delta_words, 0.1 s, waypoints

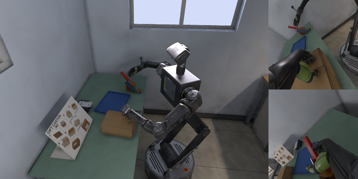R -47 991 1745, -37 17 -91, -86 31 41, 56, tips 15 11 125, 21 82 125, 4 82 125, -12 83 122, -28 85 110. L -51 1058 1107, -1 100 1, -6 1 -100, 35, tips 16 -28 122, 21 -79 125, 4 -76 124, -12 -80 122, -28 -82 110. Base. Camera 1177, -1 57 82, 100 1 0

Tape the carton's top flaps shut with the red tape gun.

R left 36 down 12 away 17 tipnear 5 cw 6 tipright 4 open 1t500500500i500500500m500500500r500499500l500499500 L down 8 near 5 tipnear 1 open 8t499509502i500502500m500498501r500500500l500499500 B500500500
